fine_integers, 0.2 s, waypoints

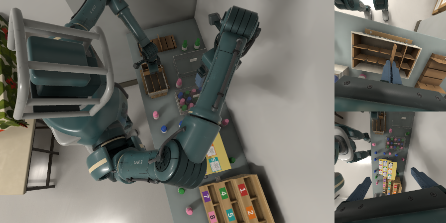R 426 -136 1399, -1 0 -100, 99 10 -1, 110. L 350 204 879, 0 0 -100, 21 98 0, 2. Base. Camera 171 -325 1973, 12 25 -96, 89 -46 0
42614,-13650,139892,-21031,-23252,49,11000,35009,20441,87892,3290,31195,2,228,0,0,0

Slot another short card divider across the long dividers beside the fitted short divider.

42611,-13663,139909,-21045,-23284,-70,11000,35009,20441,86392,3043,31215,-43,28,-46,7,1
